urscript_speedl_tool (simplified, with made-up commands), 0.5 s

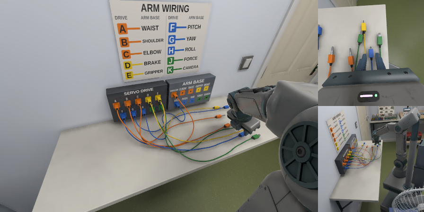R 383 422 399, 46 87 19, 39 0 -92, 26. Base. Head 6 36. Camera 464, 0 58 81, 100 0 0

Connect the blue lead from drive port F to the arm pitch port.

speedl(in_tool([-0.011, 0.003, 0.041, -0.02, 0.00, 0.03]), a=5)
rq_move(195)
set_base([0.000, 0.000, 0.000])
set_head([0.00, 0.00])
